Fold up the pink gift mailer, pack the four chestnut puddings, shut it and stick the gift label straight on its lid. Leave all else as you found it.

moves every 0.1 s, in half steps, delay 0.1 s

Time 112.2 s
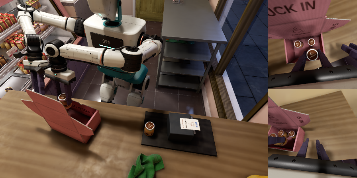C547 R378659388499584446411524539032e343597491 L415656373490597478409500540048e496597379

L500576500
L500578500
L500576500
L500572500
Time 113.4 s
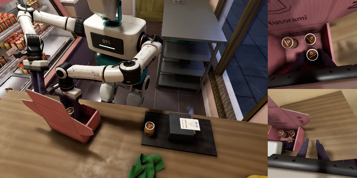C547 R378659388499584446411524539032e343597491 L415684373490597478409500540064e495610375

hold
L500454500
L502408499
L512396493
L529410485e529448502
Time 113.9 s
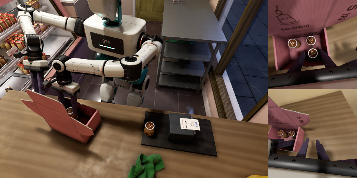C547 R378659388499584446411524539032e343597491 L416668373490597478409500540064e497603376

L558440471501498498500
L584472460
L594492454500498500500
L597498453500496500500
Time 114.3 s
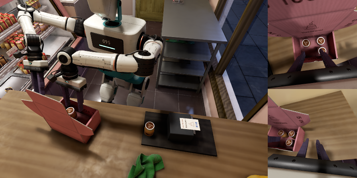C547 R378659388499584446411524539032e343597491 L430660366490597477408500540064e508598374

L596500455
L596502455501498498504
L599502460501498498500
L601504467501496498500
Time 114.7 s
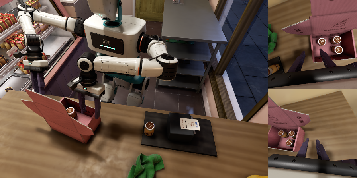C547 R378659388499584446411524539032e343597491 L451660356490597477407500538064e530600371

L603506482500494500500
L604508492500494500500
L606508499501492498500
L608510502501492498500e593516537
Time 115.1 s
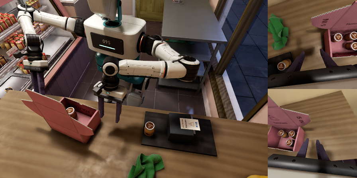C547 R378659388499584446411524539032e343597491 L474661353491597477406499534068e552604374

L607510504501494498500e593518545
L607510504501494498500e587522552
L605512503502492499500e583528557
L605510503502492499500e579526564
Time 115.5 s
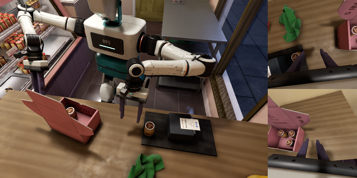C547 R378660388499584446411524539032e343598491 L498664353493597476404500529068e573608384

L608510502501492498500
L599510503501494498500
L560506503501496498500
L519502499
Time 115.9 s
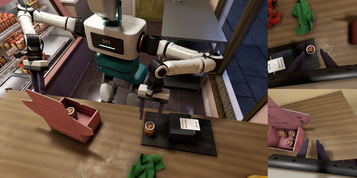C547 R378659388499584446411524539032e343597491 L520666354494597476403500524068e589615399

L501500498
hold
L498504499
L496532491
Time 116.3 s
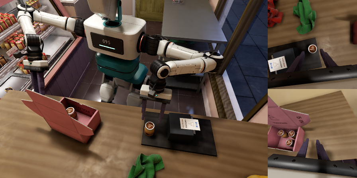C547 R378659388499584446411524539032e343597491 L520666354494597476403500524068e591616401

L493558481
L495562482
L496550486
L498534493
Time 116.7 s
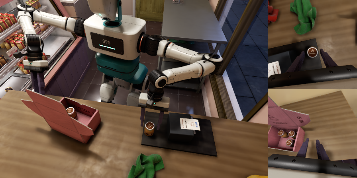C547 R378659388499584446411524539032e343597491 L519677351495597477403500524068e590617400

L499522496
L499510498
hold
L500500500
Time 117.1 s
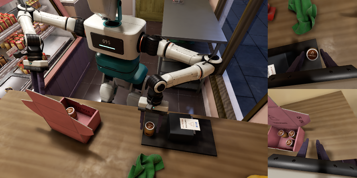C547 R378659388499584446411524539032e343597491 L519681350495597477403500524068e590618399

L500500500500500500468
hold
hold
hold
hold
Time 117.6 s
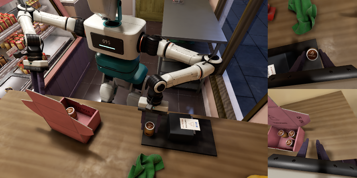C547 R378659388499584446411524539032e343597491 L519681350495597477403500524048e589618399

hold
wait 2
L500456500
L500414500
L500394500
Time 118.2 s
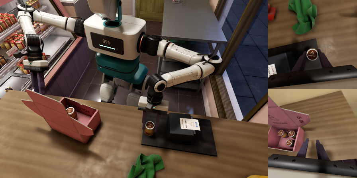C547 R378659388499584446411524539032e343597491 L519678350495597477403500524048e589618399

L496398501
L472414502500502500500e474464474
L445434505500504500500
L419462506500504500500
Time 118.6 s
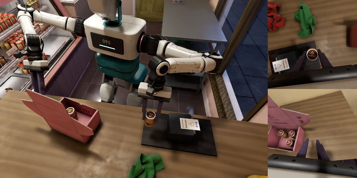C547 R378659388499584446411524539032e343597491 L517657350494597477403500524048e586612396

L404490508500506500500
L399502511500508500500
L397502510498508501500
L397502510499506502500
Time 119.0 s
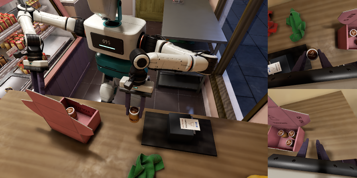C547 R378659388499584446411524539032e343597491 L497652352494597477404501529048e572605384

L400502509499506502500e419474464
L400502509499508502500
L399500511499508502500
L399502513500506500500
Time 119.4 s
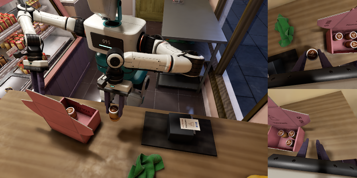C547 R378659388499584446411524539032e343597491 L475653354492597477406500534048e553599376

L400504515499506502500
L402504522498506501500
L406504529499506502500
L407506536499504502500e413488504
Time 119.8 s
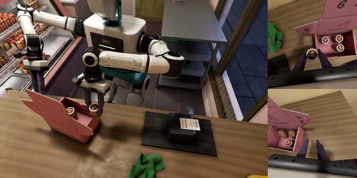C547 R378659388499584446411524539032e343597491 L453653357491597478407501538048e533597372

L414508538499504502500
L447504524
L483502508
hold
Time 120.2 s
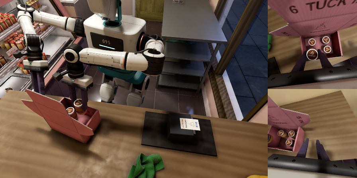C547 R377660388499584446411524539032e343597491 L435655365491597478409501540048e516596373

hold
L500532500
L500564500
L502578499
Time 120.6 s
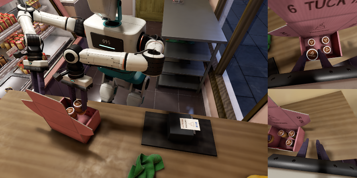C547 R378659388499584446411524539032e343597491 L435658365490597478409500541048e516597372

L502576501
L500576500
L500574500
L500552500
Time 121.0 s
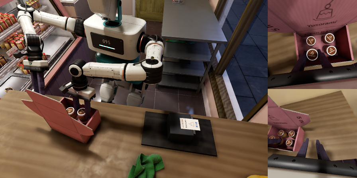C547 R378659388499584446411524539032e343597491 L435675364490597478409500540048e516605370

L499528502
L500512500
L502508501500500500516
hold
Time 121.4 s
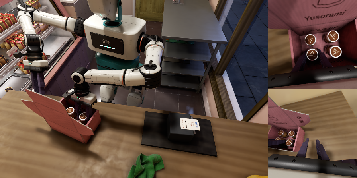C547 R378659388499584446411524539032e343597491 L435683364490597478409500540048e516609370

L500502500
hold
hold
hold
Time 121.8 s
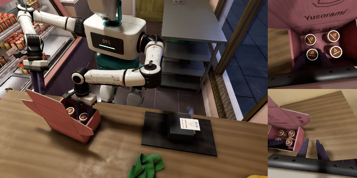C547 R378659388499584446411524539032e343597491 L435684364490597478408500540062e516610370

hold
hold
L500456500
R501496498503504497504 L502412501500500500476
R504478487512518479500 L507396496500502500500
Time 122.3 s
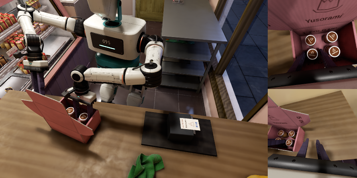C547 R378659388499584446411524539032e343597491 L435677364490597478409500540064e516608370

R510460472523532457500 L514406487500510500500
R516450465529538448500 L532422470498532501500
R518446466530538446500 L548436457497556503500e581486500
R522444467530538446500 L558444450497566503500
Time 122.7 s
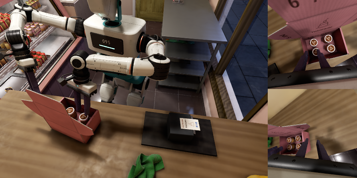C547 R380649381519590462438541567036e347592479 L442656359483596479421499561040e528599371

R521444464530540446500 L559446448497568503496
R517442461528540446500 L555450445497568503500
R515440461528540448500 L550452443495568503500
R515440461528540448500 L531458449498568501500
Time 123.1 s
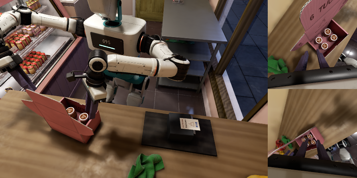C547 R384638374543586472475542587036e350591469 L453646348473595487455499589036e541601372

R516438459528540446500 L514464452501568498500
R514440458530540446500 L501468452501568496500
R514440458528540448500 L499468452499566496500
R514442460526536451500 L499470454499562498500
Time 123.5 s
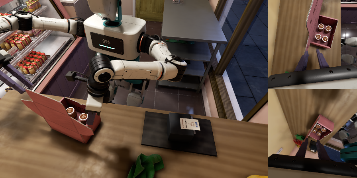C547 R388624365567569473516522596036e356593457 L456638337471596502504499600036e538602371

R510446463523532455500 L500472456499558498500
R506460471518524468500 L499480466499542498500
R502482486508512486500 L500490485498520499500
hold
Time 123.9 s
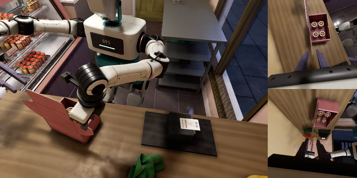C547 R390614358578553467539499592036e359596450 L456633330475596513540498592036e521598372

hold
hold
hold
R532524484498500499490
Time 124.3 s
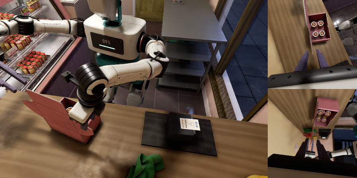C547 R390614358578553467540499592036e359596450 L456633330475596512541499591036e520597372

R563544470e501506498
R560544472e505506491
R540528482
R519514493500500500474
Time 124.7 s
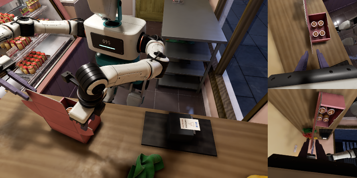C547 R401622353578553467540499592026e359597449 L456633329475596512540499591036e520598372

R505504497
hold
R501500502498500501500
R504502509478500510500
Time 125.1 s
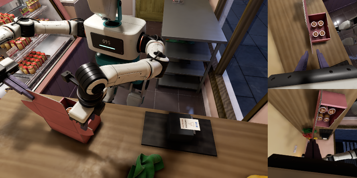C547 R402623352578553466540499592002e360598448 L456633329475596512540499591036e520597372

R509504519459500519500
R511508528448498522500
R511510528440498527500
R511514528436498527500
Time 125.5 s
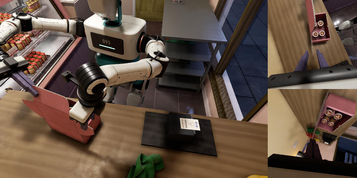C547 R404623357571550450538533586002e351598462 L456633330475596512540499591036e520598372

R511516528435498529500
R510518524435498529500
R508518517435500529500
R507520512436500527500
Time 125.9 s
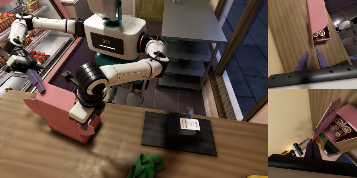C547 R407626363562534429526577559002e343605481 L456633330475596512540499591036e520598372

R506520508436498527500
R503518505443498525500
R499512502452500522500e501580513
R500510500457500519500e506580508 L500500500
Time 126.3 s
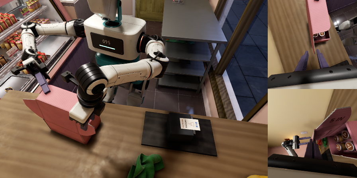C547 R408631365558511419509598520002e340622488 L456633329475596512540499591036e520598372

R502510501460500518500e510588507
R500512500460502518500e519598506
R501510498457502519500e528604504
R501508498455500520500e538606498
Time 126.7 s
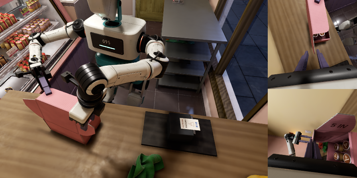C547 R408634365557495418496599491002e342640490 L456633329475596512540499591036e520598372

R497512495448500522500e555620491
R496514493441500525522
R495512494458502517500
hold
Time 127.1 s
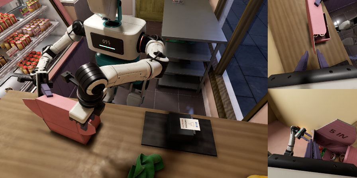C547 R407638364560475424481588456002e353665488 L456633329475596512540499591036e520598372

R500496500495502503500
hold
hold
R500500500502500499506
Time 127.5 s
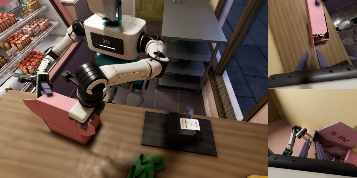C547 R407637364560473425479585452024e356669488 L456633330475596512540499591036e520597372

R496492505524500490500
R493482510549500481500
R488480513557500477506
R485484515550500479500
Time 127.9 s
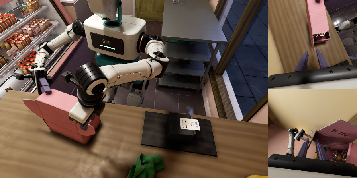C547 R406634365558485420488596474036e349658490 L456633329475596512540499591036e520597372

R486486513543500481500
R486486513540500482500
R486484513540500484500
R477480516540498484500
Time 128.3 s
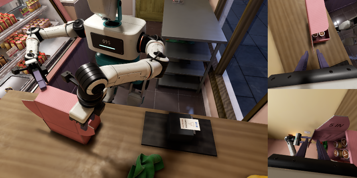C547 R403631368557504418503600506036e340633494 L456633329475596512540499591036e520598372

R465474521542498483500
R458472523544496485500
R466482515522478510500
R478494504490452541500
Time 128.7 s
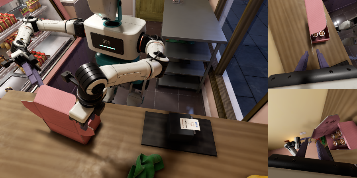C547 R395626372561522424511593535036e340617498 L456633330475596512540499591036e520597372

R486504498474436555500
R487508496471434556500
R483510493473434557500
R479512492473434559500
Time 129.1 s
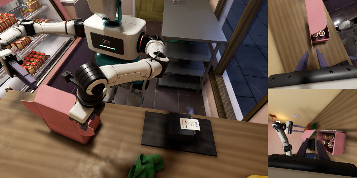C547 R392627372578539451461591511036e341616481 L456633329475596512540499591036e520597372

R477514491471434558500
R474514490471434558500
R470514489473436559500
R468514487473436559500
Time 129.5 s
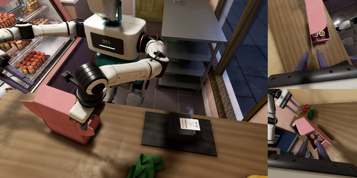C547 R386629370573565479432564465036e351608457 L456633329475596512540499591036e520597372

R467512486471434558500
R465512484470434560500
R461510483470436560500
R462508481473438559500
